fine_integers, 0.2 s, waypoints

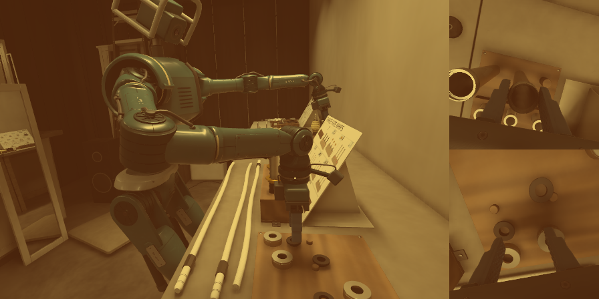R 443 -314 63, 0 1 -100, 1 -100 -1, 54. L 653 385 204, 26 0 -97, 0 -100 0, 38. Base. Camera 394 -874 388, -18 96 -23, 98 16 -7
44337,-31429,6336,-31302,-155,-69,5421,65309,38543,20381,31114,-51,4145,3839,0,0,0

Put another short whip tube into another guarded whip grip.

44298,-31435,6355,-31302,-156,-69,5421,65302,38544,20405,31192,-21,4163,2790,-38,-17,1
